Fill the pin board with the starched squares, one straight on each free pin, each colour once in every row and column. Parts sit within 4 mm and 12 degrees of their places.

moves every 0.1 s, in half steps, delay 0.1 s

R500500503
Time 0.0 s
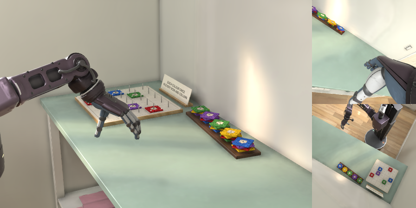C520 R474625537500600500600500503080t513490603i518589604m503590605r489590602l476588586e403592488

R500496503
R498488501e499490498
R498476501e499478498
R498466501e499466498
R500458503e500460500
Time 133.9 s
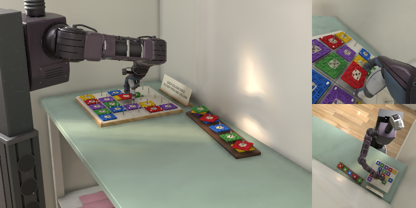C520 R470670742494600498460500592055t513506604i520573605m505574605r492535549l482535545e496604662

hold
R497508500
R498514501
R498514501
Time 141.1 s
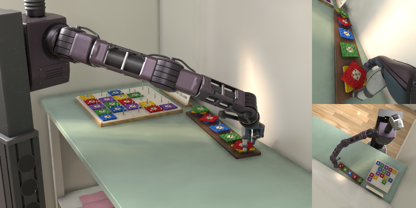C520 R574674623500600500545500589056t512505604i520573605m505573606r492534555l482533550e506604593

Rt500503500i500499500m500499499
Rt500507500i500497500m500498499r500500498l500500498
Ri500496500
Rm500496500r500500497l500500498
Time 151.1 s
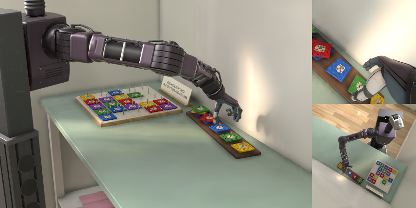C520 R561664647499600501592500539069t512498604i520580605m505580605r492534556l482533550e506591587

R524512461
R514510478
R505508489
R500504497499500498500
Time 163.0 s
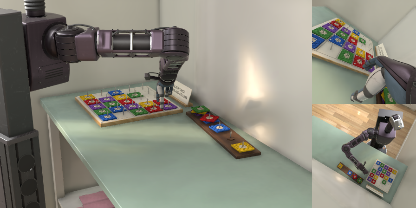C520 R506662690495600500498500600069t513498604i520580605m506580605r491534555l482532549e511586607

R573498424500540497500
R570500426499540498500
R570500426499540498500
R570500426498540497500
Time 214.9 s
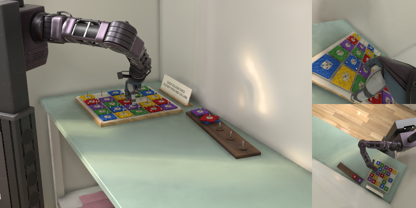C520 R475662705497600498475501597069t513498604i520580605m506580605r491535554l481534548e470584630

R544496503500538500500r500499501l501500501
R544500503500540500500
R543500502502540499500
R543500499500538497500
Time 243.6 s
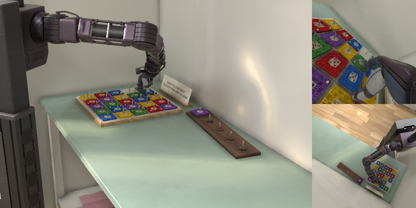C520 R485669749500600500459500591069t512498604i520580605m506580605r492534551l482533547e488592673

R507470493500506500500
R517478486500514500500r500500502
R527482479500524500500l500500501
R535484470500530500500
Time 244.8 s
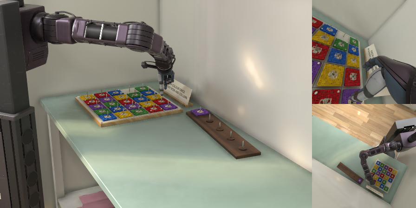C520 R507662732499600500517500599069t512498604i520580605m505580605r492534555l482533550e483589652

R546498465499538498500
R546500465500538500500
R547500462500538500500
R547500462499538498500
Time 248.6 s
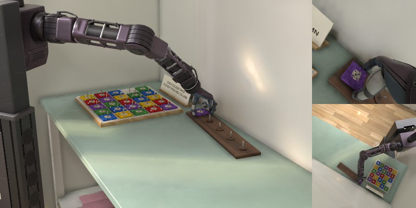C520 R544676704500600500592500539059t512503604i520575605m505575605r492534555l482533550e484592656

Rt500505500i500495500m500495500
Rt500503500i500499500m500499500
Rt501507500i500498500m500498500r500500499l500500499
Rr500500497l500500498
Rt500508500i500497500m500497500
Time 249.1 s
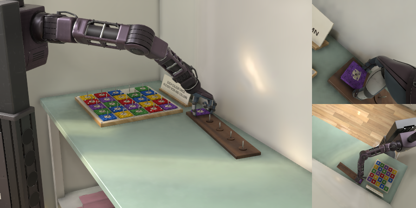C520 R544676704500600500592500539055t513505604i520573605m505573605r492534554l482533549e484592656

Rt500507500i500496500l501500498
Rr500500498l501501498
hold
R497496502
R497490502r499501498l500501499
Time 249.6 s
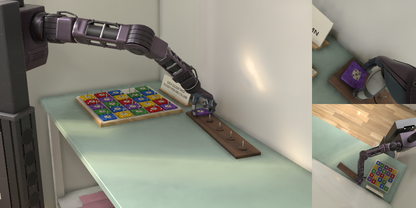C520 R544676704500600500592500539054t512505604i520572605m505573605r492534551l483534546e484592655

R498482501
R497476500
R496470501
R498464501
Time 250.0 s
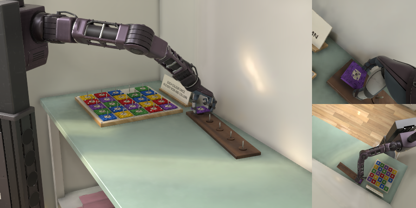C520 R543672704500600500592500539054t512505604i520572605m505573605r491535550l482534545e484590653

R493464507500496500500
R481468518500490500500
R468472530500482500500
R455474544500474500500
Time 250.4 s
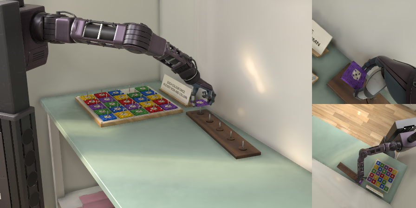C520 R541665706500600500590500544054t512505604i520572605m505573605r491535550l482534545e482589650

R446482552500468500500
R439490560500464500500
R436498562500462500500
R437500564500462500500t502507500m500496499
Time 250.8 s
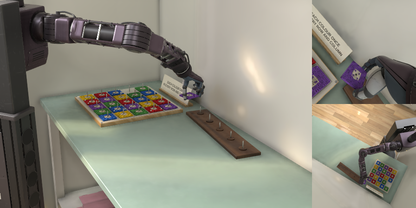C520 R530662717500600500577500564054t512505604i520572605m505573605r491535550l482534545e482589650

R437500564500462500500
R437500564500462500500
R436500562500462500500
R436500562501462502500
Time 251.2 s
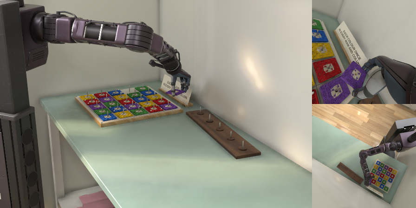C520 R518662731501600500557500582054t514505604i520572605m505572605r491535550l482534545e484590655

R438498561501462502500
R438498561500462500500
R436500562500462500500t499507500m500497500e512502545
R436500562500462500500e511498551
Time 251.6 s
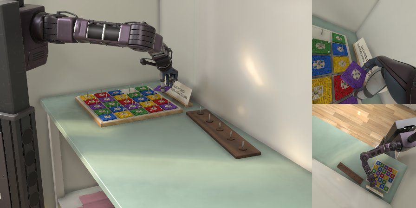C520 R505662744500600500532500595054t514505604i520572605m505572605r491535550l482534545e487591663

R437498564500462500500
R436498562500462500500
R436498562500462500500
R438500561500462500500
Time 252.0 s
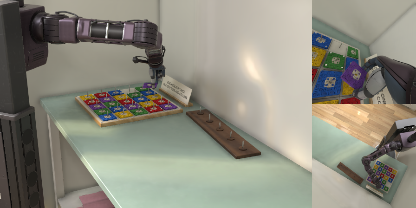C520 R492662757500600500505500600054t513505604i520572605m505573605r491535550l482534545e488591675

R436502562500462500500
R438504561500462500500
R440506557500464500500
R446510552501468502500
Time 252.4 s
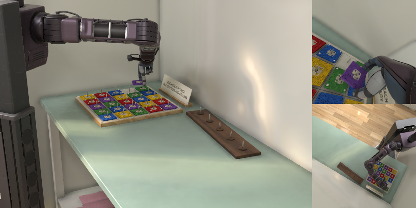C520 R480663770500600500477501597054t513505604i520572605m505573605r491535550l482534545e488593689

R457512543501474502500
R468514530500480500500
R477514519500488500500
R487510509502494499500
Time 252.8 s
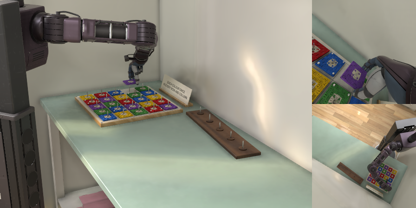C520 R472666778500600500460500592054t513505604i520572605m505573605r491535550l482534545e486597698

R492506503
Re500496503
R497500500
hold
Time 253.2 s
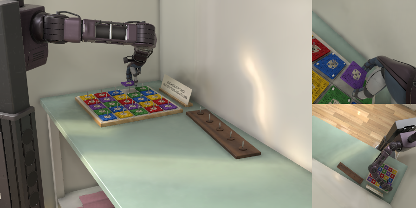C520 R471667779500600500459500591054t513505604i520572605m505573605r491535550l482534545e486596699

hold
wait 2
R498498497
hold
hold
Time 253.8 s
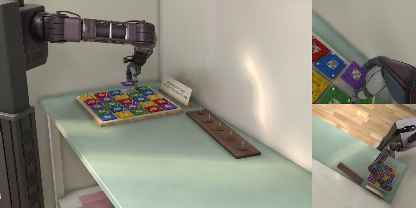C520 R471667779500600500459500591054t513505604i520572605m505573605r491535550l482534545e486596698

hold
R497500500500498500500
hold
R499504498498498501500
R500506500
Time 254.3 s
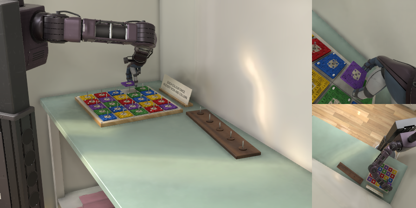C520 R471668779500600500458500591054t513505604i520572605m505573605r491535550l482534545e486597698

R498508501
R497508500
R497508500
R499508498
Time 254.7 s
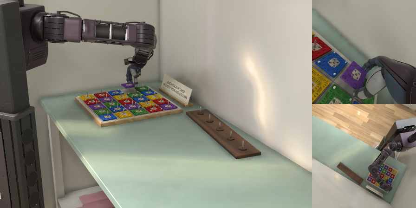C520 R471670779499600500458500591054t513505604i520572605m505573605r491535550l482534545e485598699

hold
hold
hold
R497508500
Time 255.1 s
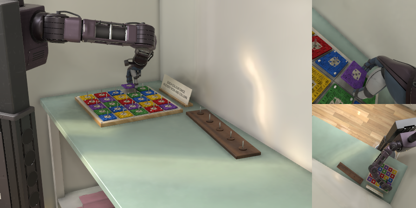C520 R471670779500600500458500591054t513505604i520572605m505573605r491535550l482534545e485599699

R497516500
R497516500
R497508500
hold
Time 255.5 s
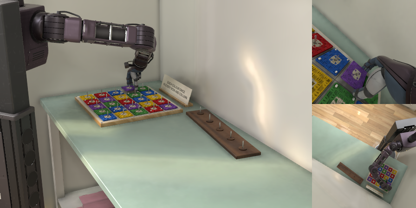C520 R471673779499600500458500591054t513505604i520572605m505573605r491535550l482534545e485600700

R497500500
hold
hold
R497496500t500505500i499497500m500497500
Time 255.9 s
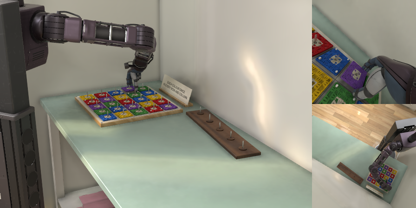C520 R471673779500600500458500591054t513505604i520572605m505573605r491535550l482534545e485600700

Rt500502500i500499500m500499500
R497492500t500499500i500501500m500501500
R497490500t500497500i500503500m500503500
R497484500t500495500i500505500m500505500
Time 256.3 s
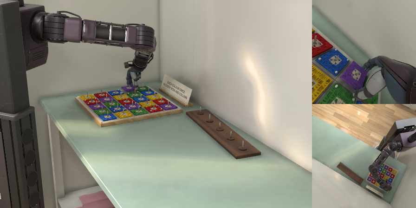C520 R471672779500600500458500591057t512504604i520574605m505574605r491535550l482534545e485600700

R499478498t500494500i500507500m500507500r500500502l500499502
R500468500t500496500i500505500m500505500
R498462497m500502500l500499503
R490458485502496499500r500500502l501499502
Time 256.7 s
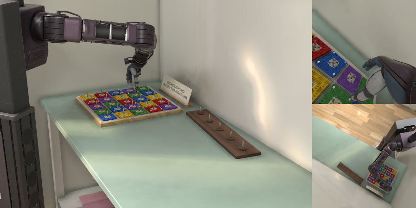C520 R471666779500600500458500591069t512498604i520580605m505580605r491535552l482533547e486597698

R482452471500490500500l501499502e510470473
R473450455500486500500r500500502
R465450444500482500500r500500502l500500501
R460446433500478500500
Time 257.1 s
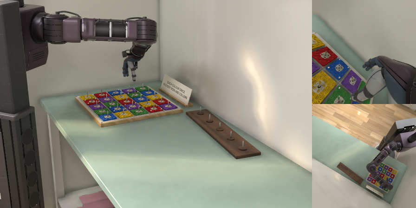C520 R466657771500600500450500586069t512498604i520580605m505580605r491535554l482532549e488591690

R459442428500476500500
R460444433498478501500r500499501
R465450444498480501500
R473464458498486501500
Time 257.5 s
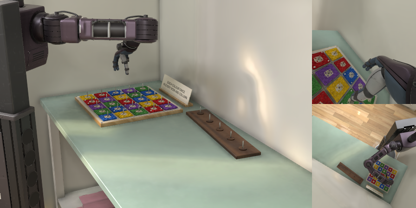C520 R459645757500600500437500577069t512498604i520580605m505580605r491534555l482533550e489588678

R481478469500490500500
R489490481500494500500
R493498490
R496500498498498501500
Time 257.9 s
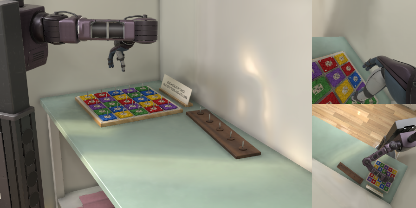C520 R456642753500600501433500574069t512498604i520580605m505580605r491534555l482533550e488587674

hold
hold
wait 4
R497500502
hold
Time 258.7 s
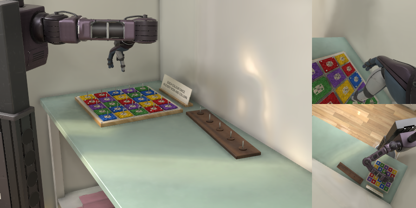C520 R456643753499600500433500574069t512498604i520580605m505580605r491534555l482533550e488587674

hold
hold
hold
hold
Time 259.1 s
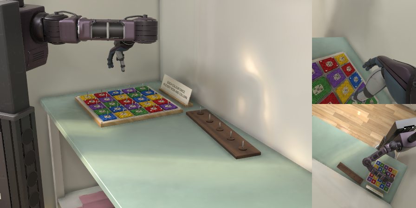C520 R456643753499600500433500574069t512498604i520580605m505580605r491534555l482533550e488587674

hold
hold
hold
hold
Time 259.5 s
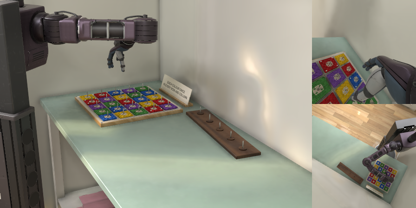C520 R456643753499600500433500574069t512498604i520580605m505580605r491534555l482533550e488587674

done
